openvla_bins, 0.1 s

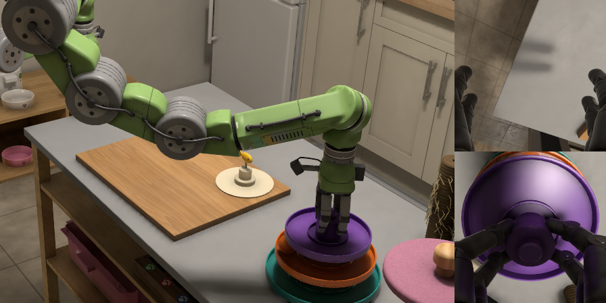R 206 142 1523, -5 87 48, 2 -48 88, 32, tips 19 -23 145, 18 24 146, -18 24 145, -18 -24 146. L -400 -194 2119, -5 88 48, 87 28 -42, 126, tips 18 74 147, 18 -74 147, -18 -74 147, -18 74 147. Base. Camera 982, 5 -87 -48

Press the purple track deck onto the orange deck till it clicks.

128 127 127 128 128 128 62 128 124 129 128 134 130 128 134 130 128 122 130 128 128 128 128 128 128 255 128 128 128 128 128 128 128 128 128 128 128 128 128 128 128
